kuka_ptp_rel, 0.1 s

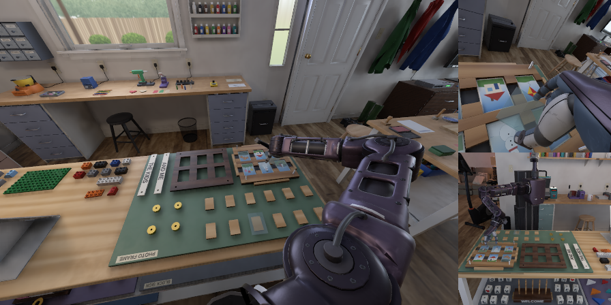R joints 69 92 -91 104 38 -63 118, 404 -543 77, 28 -1 -96, 18 -98 6, 35, tips 13 7 105, 13 72 105, 5 37 57, -8 35 51, -18 33 47. Torso joints 635. Base. Camera 115 -57 564, 59 -48 -65, -63 -77 0

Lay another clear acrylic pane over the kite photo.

PTP_REL {A1 0.26, A2 -3.49, A3 0.89, A4 -6.34, A5 1.54, A6 -3.46, A7 2.31}
GRIP(20.4)
